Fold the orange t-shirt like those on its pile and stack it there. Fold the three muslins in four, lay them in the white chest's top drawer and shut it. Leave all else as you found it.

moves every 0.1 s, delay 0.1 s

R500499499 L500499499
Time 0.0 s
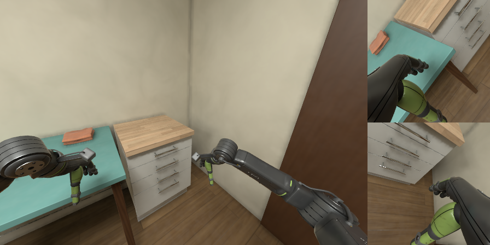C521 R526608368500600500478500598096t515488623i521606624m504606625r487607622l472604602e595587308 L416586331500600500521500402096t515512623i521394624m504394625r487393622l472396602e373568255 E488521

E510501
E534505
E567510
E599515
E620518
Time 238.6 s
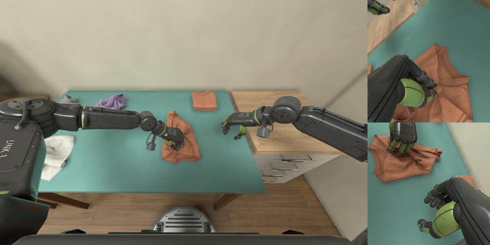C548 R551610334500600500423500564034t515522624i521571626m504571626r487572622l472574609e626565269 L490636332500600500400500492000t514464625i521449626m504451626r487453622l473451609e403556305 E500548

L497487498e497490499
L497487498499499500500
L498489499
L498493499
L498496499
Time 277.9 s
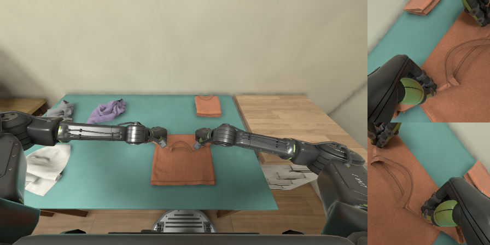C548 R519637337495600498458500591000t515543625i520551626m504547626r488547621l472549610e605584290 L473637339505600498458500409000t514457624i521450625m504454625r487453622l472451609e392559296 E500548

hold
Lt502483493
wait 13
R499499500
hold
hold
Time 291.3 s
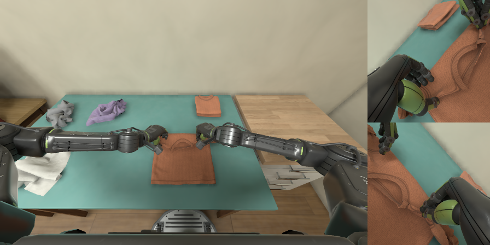C548 R519630341489599511458486590000t514544625i523548625m503550627r487547622l473549609e607582289 L473631340512598516459520411033t514478624i522431626m503430625r487428622l472427609e386564290 E500548

L500505499
L500506499i499500500e502501502
L501507499
L501507499
L500507499
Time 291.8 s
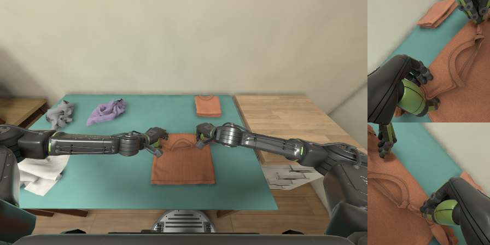C548 R519630341489599511458486590000t514544625i523548625m503550627r487547622l473549609e607582289 L473635339513598517459521411037t515480624i521427626m504428625r487427622l472425610e387565290 E500548

L500506499
L500504499
hold
hold
Lt500498501i500503500m500502501r500502500l500501500
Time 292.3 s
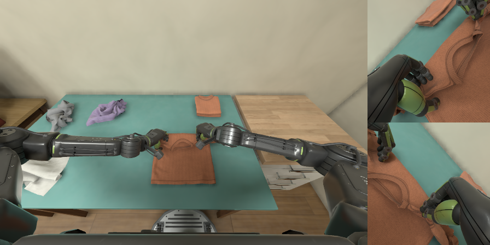C548 R519630341489599511458486590000t514544625i523548625m503550627r487547622l473549609e607582289 L473637339513598516459520411036t515479624i521427626m504428625r487427622l472425610e387567291 E500548

L500501500t500496500i500506500m500504500r500505500l500504500
Lt500496500m500504500
Lt500495500i500506500m500505500r500505500l500504500
Lt500496500i500506500m500505500r500505500l500505500
Li500506500m500505500r500505500l500505500
Lt500496500i500506500m500505500r500505500l500506500
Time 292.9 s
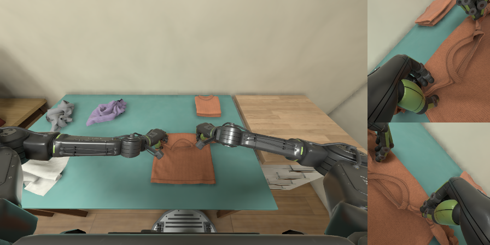C548 R519630341489599511458486590000t514544625i523548625m503550627r487547622l473549609e607582289 L473638340513598516459520411023t515473624i521435626m504434625r487434622l472430610e387567291 E500548

Li500506500m500505500r500505500l501506499
Lt500496500i500506500m500505500r500505500l501507499
Lt500496500i500506500m500505500r500505500l500506500
Lt500496500i500506500m500505500r500505500
Lt500496500i500507499m500505500r500505500l500504500
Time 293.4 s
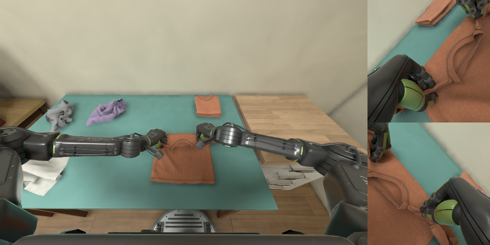C548 R519630341489599511458486590000t514544625i523548625m503550627r487547622l473549609e607582289 L473638339513598516459520411010t515468624i521444626m504441625r487441622l473440609e387568290 E500548

Lt500496500i500507499m500505500r500505500l500506500
Lt499495500i500506498m500505500r500505500
Lt499495500m500506500r500505500l500505500
Lt499493500i500502500m500506500r500506500l501505500
Lt500495498i500502499m501501499
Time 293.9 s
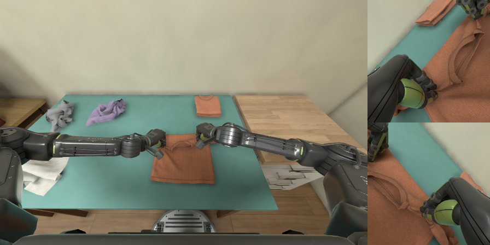C548 R519630341489599511458486590000t514544625i523548625m503550627r487547622l473549609e607582289 L473638340513598517459521411001t515465625i521451625m503448626r487449622l472447609e387568290 E500548

Lt501487496i499507497m501503498
Lt502481493i499511495m501505497
Lt502478492i499513495
Lm500505498
hold
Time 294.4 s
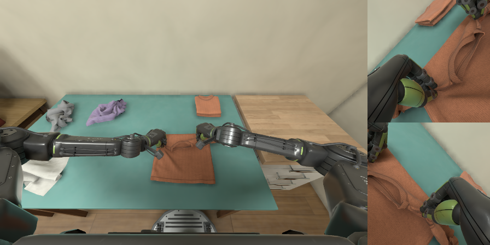C548 R519630341489599511458486590000t514544625i523548625m503550627r487547622l473549609e607582289 L473638339513598516459520411000t516463625i523450626m504451625r487453622l473451609e387568290 E500548

L501499500
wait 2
L500499500
hold
L501499500
L501499501
hold
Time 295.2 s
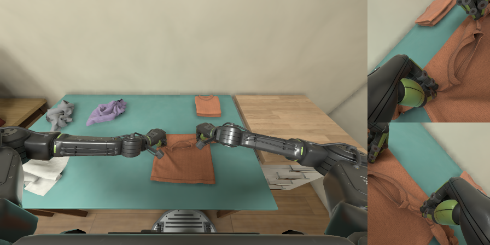C548 R519630341489599511458486590000t514544625i523548625m503550627r487547622l473549609e607582289 L473638340513598516459520411000t514462625i524452625m504451625r487453622l473451609e388568291 E500548

hold
L500499499
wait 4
L500496500499500500500
L500493501
L500491502498501501500
L500489503
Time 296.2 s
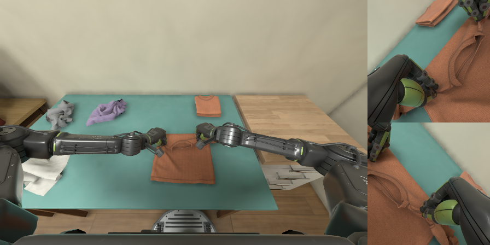C548 R519630341489599511458486590000t514544625i523548625m503550627r487547622l473549609e607582289 L473636341513598516459520411000t514462625i524452625m504451625r487453622l473451609e388566291 E500548

L500487504498500501500
L500488503497500501500
L500491502498500501500
L500493501499500501500
hold
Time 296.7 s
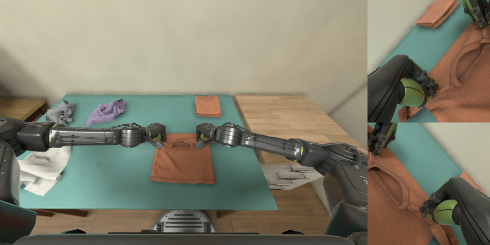C548 R519630341489599511458486590000t514544625i523548625m503550627r487547622l473549609e607582289 L473631342511599511458515410000t514462625i524452625m504451625r487453622l473451609e388561293 E500548

L500498500
hold
hold
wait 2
R501496503498500499500 L500495503498500501500e504490505
R501491508496500498500 L499491507496500502500
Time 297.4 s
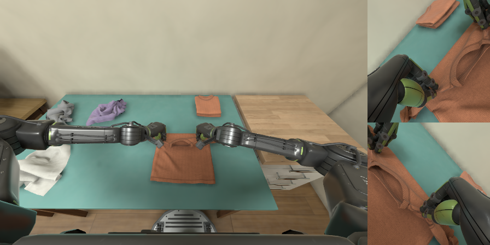C548 R519630341489599511458486590000t514544625i523548625m503550627r487547622l473549609e607582289 L473630343511599511458514410000t514461625i524452625m504451626r487453622l473451609e388560293 E500548

R500488513494500497500 L500487511494500503500
R500487515493500496500 L500487514493500503500
R500488516493500496500 L500487516493500503500
R500490517493500497500 L500490516492500503500
R500494518493500497500 L500494517493500504500
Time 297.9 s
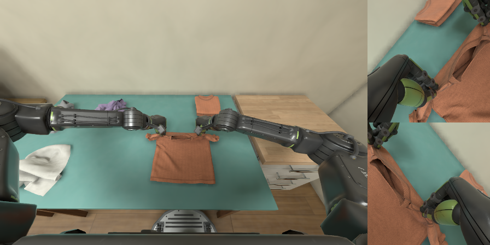C548 R519625348495600499458499591000t514544625i523548625m503550627r487547622l473549609e603577295 L473625349506600500457502410000t514461625i524452625m503450626r487453622l473451609e393550298 E500548

R500497518493500497500 L501498518493500504500
R499500519494500497500 L501500519493499503500
R499501520494500497500 L500501520494499503500e519496512
R500502520494500497500 L500502520494500503500e520499512
R500503519494500497500 L500502520494500503500m501506497e520504512
